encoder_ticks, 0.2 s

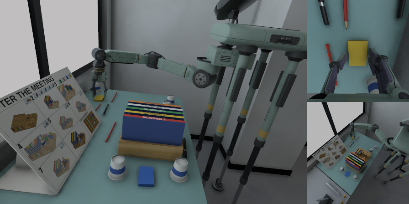R joints 35 94 -86 72 -88 95 -54, 848 8 815, 1 0 -100, 100 2 1, 57. Torso joints 580. Base. Camera 489 1032 1269, 2 -91 -41, -99 -7 10
2449,3118,1072,2866,1050,3130,1428,57,580,0,0,2048

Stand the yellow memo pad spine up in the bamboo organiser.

2437,3150,1066,2886,1033,3141,1463,64,580,0,0,2048
